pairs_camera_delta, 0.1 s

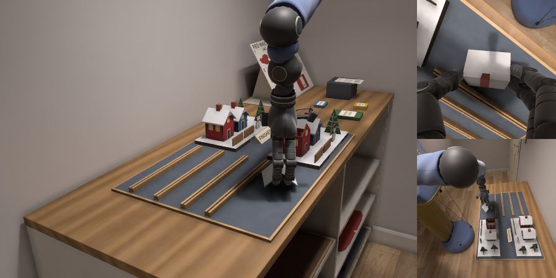R 185 73 1031, 4 88 47, -2 47 -88, 80, tips 0 -52 177, 15 50 178, -15 50 178. Base. Camera 513, -4 -93 -37

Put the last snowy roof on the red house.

position x=+7 y=-32 z=+7 rotation rx=-0.4 ry=-7.4 rz=-2.9 grip=-14 thumb thumb_x=+0 thumb_y=+10 thumb_z=-1 index index_x=+0 index_y=-8 index_z=-1 middle middle_x=+0 middle_y=-8 middle_z=-1 | base forward=+0 left=+0 turn_left=+0.0
